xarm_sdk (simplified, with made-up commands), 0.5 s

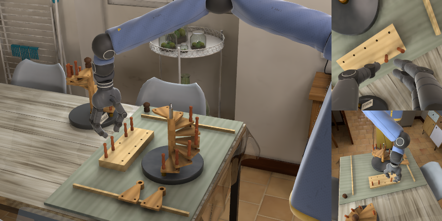R 935 54 882, 0 0 -100, 35 94 0, 32, tips 0 -28 177, 15 26 178, -15 27 178. Base. Camera -166 1087 1735, 55 -69 -46, -79 -61 -3
arm.set_servo_cartesian([934.9, 53.5, 882.2, 179.9, 0.1, 159.6])
arm.set_gripper_position(177)
arm.move_thumb(0.0, -27.9, 177.0)
arm.move_index(15.2, 26.1, 178.2)
arm.move_middle(-15.2, 26.5, 178.3)
base.move(0.0, 0.0, 0.0)

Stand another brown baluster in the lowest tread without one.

arm.set_servo_cartesian([932.4, 52.7, 868.5, 179.9, 0.3, 159.7])
arm.set_gripper_position(114)
arm.move_thumb(0.0, -21.9, 177.0)
arm.move_index(15.2, 21.1, 178.2)
arm.move_middle(-15.2, 20.5, 178.3)
